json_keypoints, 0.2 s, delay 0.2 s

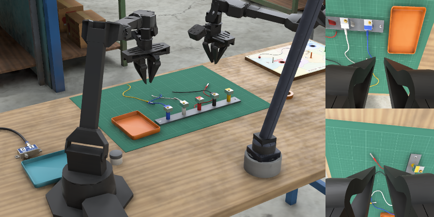R 503 -114 110, 3 3 -100, -96 -28 -3, 15. L 418 168 123, 0 0 -100, -14 99 0, 15. Camera -1040 736 818, 82 -35 -45, -39 -92 -1
{"right": {"points": [499.6, -117.2, 230.2, 519.8, -108.6, 111.0, 485.8, -118.7, 109.7]}, "left": {"points": [418.2, 167.7, 243.2, 415.8, 185.2, 123.2, 420.8, 150.1, 123.2]}}

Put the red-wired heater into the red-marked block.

{"right": {"points": [510.4, -102.3, 182.8, 527.4, -85.8, 63.9, 500.9, -109.3, 62.1]}, "left": {"points": [418.0, 167.7, 243.2, 415.8, 185.2, 123.2, 420.8, 150.1, 123.2]}}
